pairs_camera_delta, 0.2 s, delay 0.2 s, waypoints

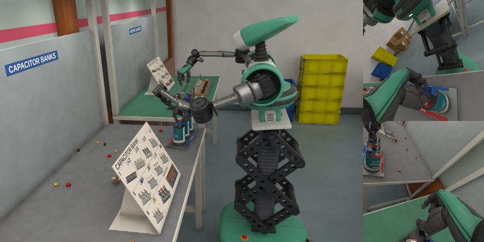R 19 -261 2262, 1 93 36, -87 19 -46, 16, tips 15 25 124, 15 69 125, 6 44 74, -10 40 66, -21 39 59. L -7 8 1795, 3 93 37, -93 15 -32, 11, tips 19 -36 124, 24 -64 126, 5 -59 124, -10 -43 56, -22 -42 51. Base. Camera 784, -3 -93 -36

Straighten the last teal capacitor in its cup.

R: position x=+0 y=+0 z=-1 rotation rx=+0.0 ry=-0.3 rz=-0.2 grip=+1 thumb thumb_x=+0 thumb_y=+0 thumb_z=+0 index index_x=+0 index_y=+0 index_z=+0 middle middle_x=+0 middle_y=+0 middle_z=+0 ring ring_x=+0 ring_y=+0 ring_z=-1 little little_x=+0 little_y=+0 little_z=+0 | L: position x=+0 y=+0 z=+0 rotation rx=+0.1 ry=+13.0 rz=+5.0 grip=-11 thumb thumb_x=-4 thumb_y=-25 thumb_z=-11 index index_x=-3 index_y=+18 index_z=-7 middle middle_x=+1 middle_y=+8 middle_z=-4 ring ring_x=+0 ring_y=+0 ring_z=+0 little little_x=+1 little_y=+0 little_z=+0 | base forward=+0 left=+0 turn_left=+0.0
